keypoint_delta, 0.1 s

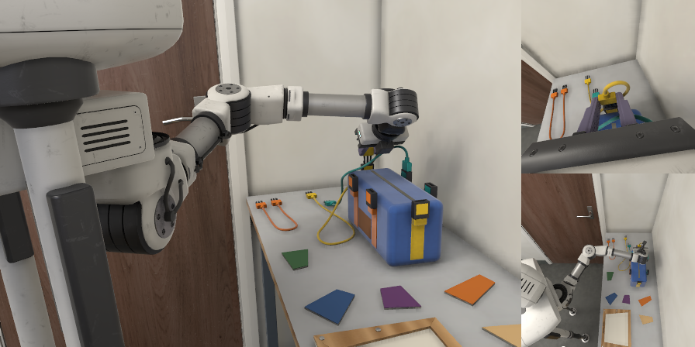R 262 277 1107, -11 59 80, 99 0 14, 29. Base. Camera 467, -2 28 96, 100 6 0

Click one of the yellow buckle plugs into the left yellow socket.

R500513500528500504472500496 B500500500
